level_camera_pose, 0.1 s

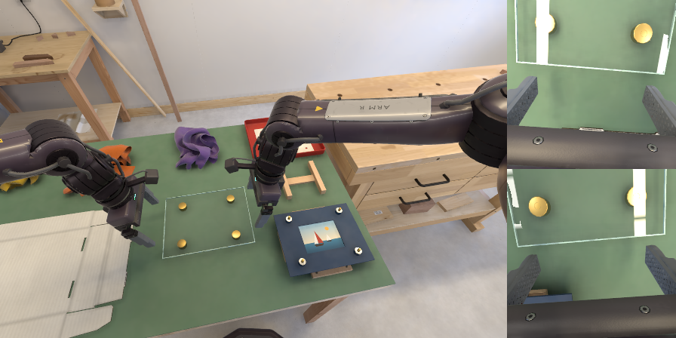R 6 547 336, -22 98 -4, -18 0 98, 110. L -257 547 285, 22 97 4, 18 0 -98, 110. Base. Head 2 50. Camera 601, 0 77 64, 100 0 0
R502637334478598496482500598110 L436637321522597504518500402110 B500500500 E500500

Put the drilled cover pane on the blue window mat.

R502639334478597496482500598110 L436638321522597504518500402110
